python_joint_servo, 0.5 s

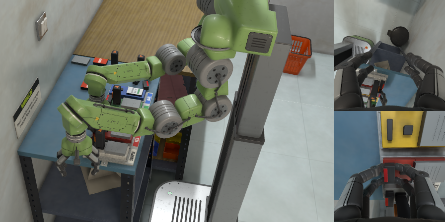R joints -37 2 62 34 139 120 -5, 465 94 47, 0 0 -100, -100 -1 0, 17, tips 19 -16 145, 18 17 145, -18 17 145, -18 -16 145. L joints 30 -14 81 51 72 -162 -122, 442 407 164, 0 0 -100, 96 27 0, 76, tips 18 46 146, 18 -46 147, -18 -46 147, -18 46 147. Torso joints 767. Base. Camera 127 1241 1226, 5 -74 -67, -99 -14 9
right.servo_j([-0.648, 0.038, 1.079, 0.589, 2.424, 2.102, -0.081])
right.gripper.move(0.017)
right.move_thumb(0.019, -0.016, 0.145)
right.move_index(0.018, 0.017, 0.145)
right.move_middle(-0.018, 0.017, 0.145)
right.move_ring(-0.018, -0.016, 0.145)
left.servo_j([0.526, -0.241, 1.409, 0.885, 1.264, -2.823, -2.129])
left.gripper.move(0.076)
left.move_thumb(0.018, 0.046, 0.146)
left.move_index(0.018, -0.046, 0.147)
left.move_middle(-0.018, -0.046, 0.147)
left.move_ring(-0.018, 0.046, 0.147)
torso.move(0.767)
base.move(0.000, 0.000, 0.000)

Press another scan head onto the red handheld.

right.servo_j([-0.650, 0.029, 1.098, 0.590, 2.411, 2.123, -0.091])
right.gripper.move(0.002)
right.move_thumb(0.018, 0.008, 0.133)
right.move_index(0.018, -0.018, 0.125)
right.move_middle(-0.018, -0.019, 0.126)
right.move_ring(-0.018, 0.018, 0.126)
left.servo_j([0.527, -0.250, 1.416, 0.889, 1.266, -2.825, -2.129])
left.gripper.move(0.077)
left.move_index(0.018, -0.047, 0.146)
left.move_middle(-0.018, -0.047, 0.146)
